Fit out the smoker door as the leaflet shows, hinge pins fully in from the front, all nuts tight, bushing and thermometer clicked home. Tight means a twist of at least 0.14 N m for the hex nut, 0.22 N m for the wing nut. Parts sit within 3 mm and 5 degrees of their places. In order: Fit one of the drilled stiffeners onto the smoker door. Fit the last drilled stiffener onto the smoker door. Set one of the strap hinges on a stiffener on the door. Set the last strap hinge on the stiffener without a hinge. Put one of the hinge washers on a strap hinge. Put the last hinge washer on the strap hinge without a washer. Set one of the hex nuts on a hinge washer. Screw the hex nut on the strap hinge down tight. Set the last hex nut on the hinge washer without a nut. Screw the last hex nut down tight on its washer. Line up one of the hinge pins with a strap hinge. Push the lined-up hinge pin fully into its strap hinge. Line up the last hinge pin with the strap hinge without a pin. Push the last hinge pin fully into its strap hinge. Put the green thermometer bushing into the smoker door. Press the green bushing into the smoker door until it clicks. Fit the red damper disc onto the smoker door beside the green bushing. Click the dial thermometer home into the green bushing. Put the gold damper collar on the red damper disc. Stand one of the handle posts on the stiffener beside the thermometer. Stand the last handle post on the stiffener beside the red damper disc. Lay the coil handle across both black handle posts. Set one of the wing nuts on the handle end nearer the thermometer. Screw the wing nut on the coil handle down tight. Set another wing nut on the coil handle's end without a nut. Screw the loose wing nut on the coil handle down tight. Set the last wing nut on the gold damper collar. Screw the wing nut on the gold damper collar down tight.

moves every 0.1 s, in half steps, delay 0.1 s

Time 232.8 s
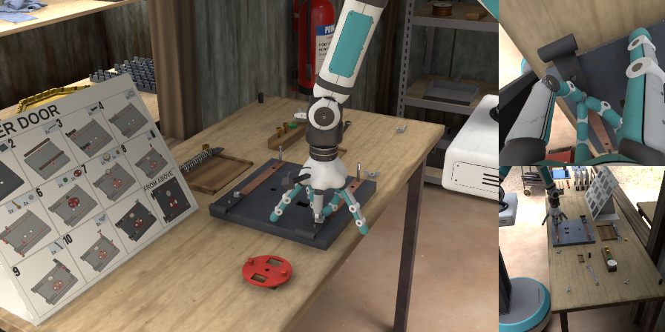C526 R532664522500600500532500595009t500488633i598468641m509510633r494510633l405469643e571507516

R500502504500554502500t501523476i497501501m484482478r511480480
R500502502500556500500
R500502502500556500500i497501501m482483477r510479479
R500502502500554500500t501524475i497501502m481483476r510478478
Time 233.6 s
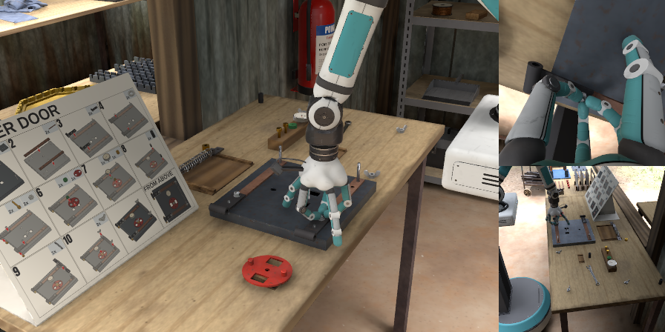C526 R532663522500600500586500550009t500489633i591470644m510509633r495511633l406470643e571507516

Rt501525472i499500501m480482473l503501501
R502502504500502500500
Rt501525472i499500500r511476475l504501502
hold
R502502502500508500500
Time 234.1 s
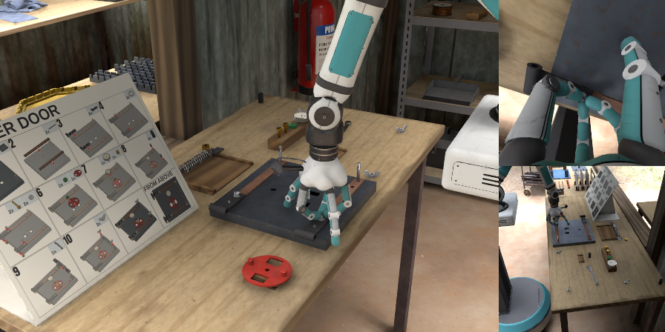C526 R532663522500600500587500549009t500489633i590471645m510509633r495511633l409471644e571507516

R502502502500524500500t501525472m479482473
R502502504500536500500t501525472
R502502504500542500500t501525472i499500500r510475475
R502502502500538500500t501525472
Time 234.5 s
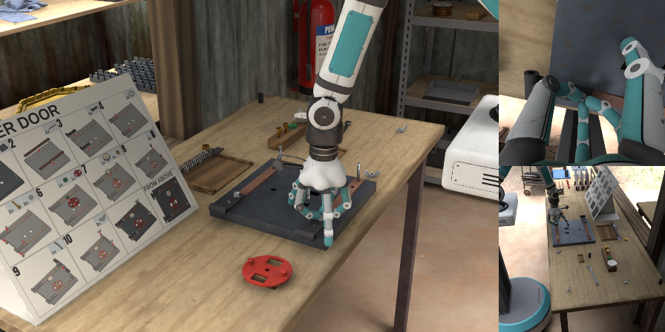C526 R532663522500600500595500533009t500488633i590471645m510509633r495512633l411471645e571507516

R502502502500522500500t501525471
Rt502525471
Rt502525471m478483473
Rt502525471
R502498500t502525471
Rt502525471r509474474
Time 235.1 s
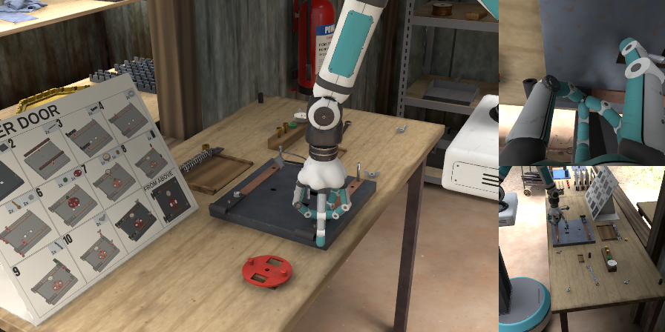C526 R532663522500600500598500520009t500488633i588471645m509509633r495512633l411471645e571507516

Rt502525471
Rt502525471
Rt501520480m484486481r508480482
R502500502t500506495m494496496r502493496
R502502502t500499500m500501500r500500501
Rr500501500
R502498502t500499500m501501500r499501500
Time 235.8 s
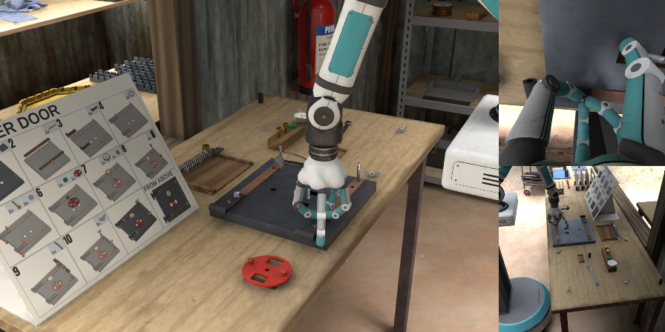C526 R532663522500600500598500520009t500488633i588471645m509509633r495512633l411471645e571507516

R502482502t500498500m501502500r499502500
R503462506t500496500i503499499m502503500r497503500l497499499
R502444526500498500500t500493500i511496494m503506500r495505500l487496493
R497442556t500491500i517495490m504508500r493506500l484495490
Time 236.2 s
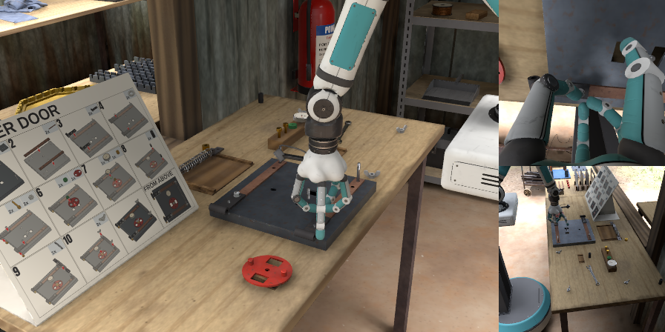C526 R531658524500600500598500520015t500485633i590471644m511511633r493514633l409470645e574504516

R492464592500498500500m503506500l484495489
R490486616500498500500i511497493l488496490
R489498626500496500500i508498494m500502500r498501500l492497493
R489500628i507498495
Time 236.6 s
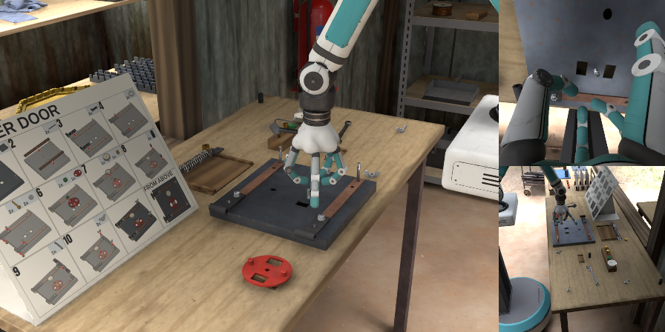C526 R529652544500600500598500521029t500477633i607465634m514518633r487519633l391465633e580502524

R491498626502498500500i505498496l497499497
R491498626502496500500
R489498626
R489498626502498500500
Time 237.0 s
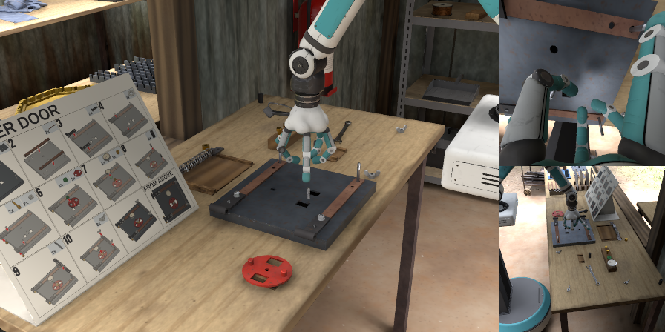C526 R526652572500600499597500524030t500477633i612463630m513519633r487519633l388463629e579507537

R489498626502498500500
R489498626502496500500
R489498626
R489498626502498500500
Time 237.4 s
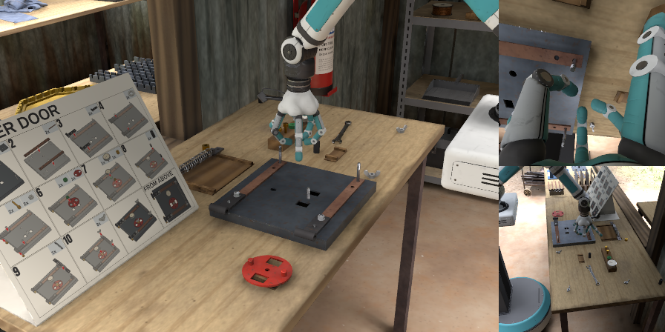C526 R523652599500600500596500526030t500477633i612464630m513519633r487519633l387463629e578515550

R489498626502498500500
R489498624502496500500
R490498622
R490498616502498500500
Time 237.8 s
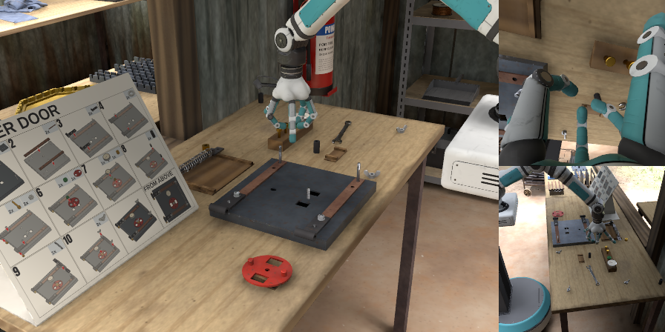C526 R521652627500600500596500528030t500477633i612464630m513519633r487519633l387463629e577528563

R492498594
R494498568502498502500
R496504542
R498510522
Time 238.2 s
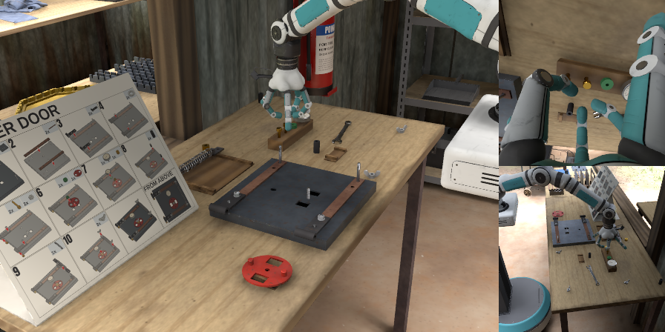C526 R519652645500600500596500530030t500477633i612464630m513519633r487519633l387463629e576543572

R499508508500500500500
hold
hold
R502498498
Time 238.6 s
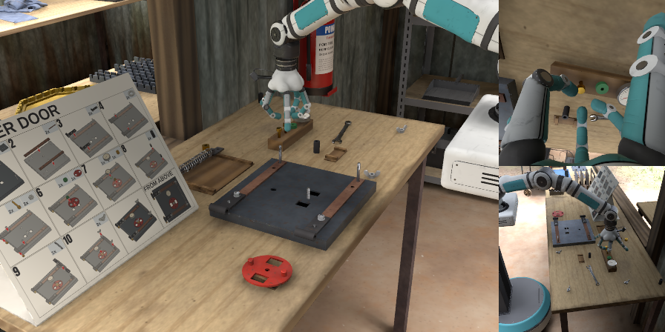C526 R518654647500600500596500530030t500477633i612464630m513519633r487519633l387463629e576548574

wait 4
R500498496
hold
hold
hold
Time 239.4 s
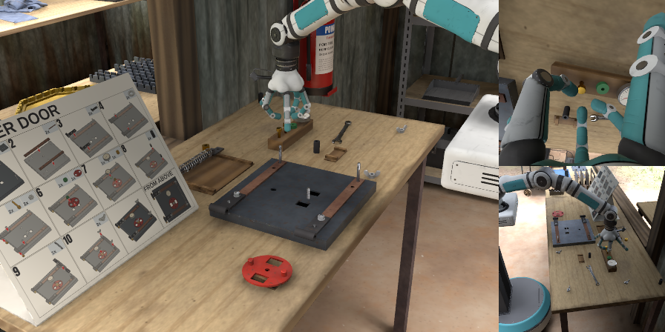C526 R518654647500600500596500530030t500477633i612464630m513519633r487519633l387463629e576548574

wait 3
R500514498t500501499m500499499r501498499
R500528498t500504497i499500500m498497498r502496497l502501502
R500530498t500501499i501500499m500499500r501499499l500500501
R502520498t500503498i500500499m498497498r502497498l502501502
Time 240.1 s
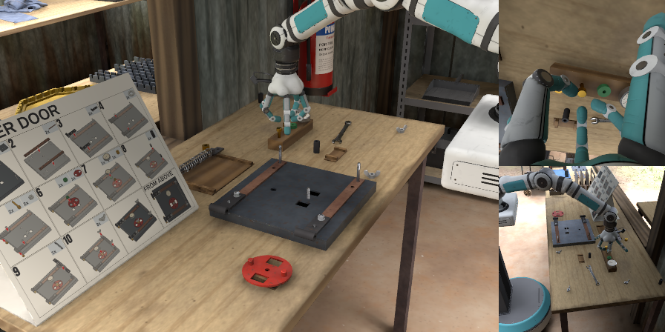C526 R518657647500600500596500530028t500478632i611464631m513518632r487518632l388463629e575550574

R502516498t500505497i499501501m497496497r503496497l505502504
R502510498t500507496i495501504m496495496r504495496l506502505
R502506498t500498502i502499498m501501502r499502502l497499498
Ri507497493
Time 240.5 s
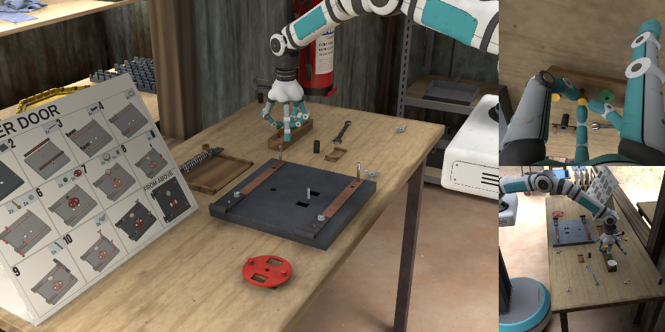C526 R518661647500600500596500530018t500483629i606466635m510514629r490514629l392465633e575552575

Rt500495504i509497492
hold
Rt500500501i504499496m500500501r500499501
Rt500504500m497497500r502496500
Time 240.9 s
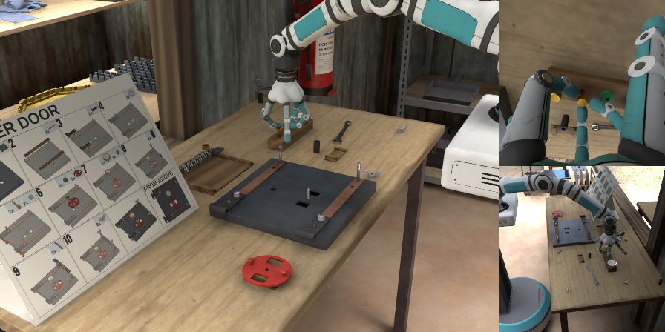C526 R518662647500600500596500530025t500479632i611463631m512516632r488517632l387464629e575552575

Rt500505500m497496500r503496500
Rt500505500m497496500r503496500
Rt500505500m497496500r503496500
Rt500505500m497496500r503496500
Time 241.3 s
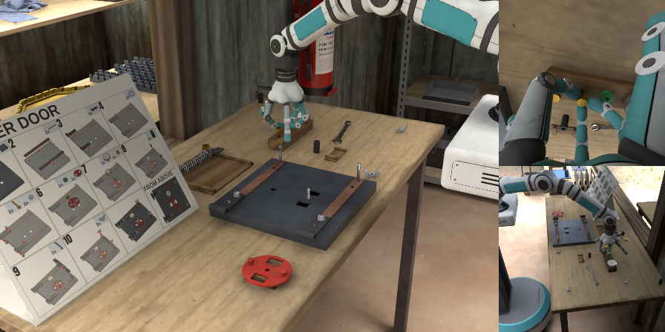C526 R518662647500600500596500530017t500484633i612463629m510513633r490513633l387464629e575552575

Rt500500499m500500499r503495500
Rt500501499m499498499r501499499
Rt500503497i497501503m498497497r501498497l503501502
R500498500t500504498i495502504r500500498l504501504
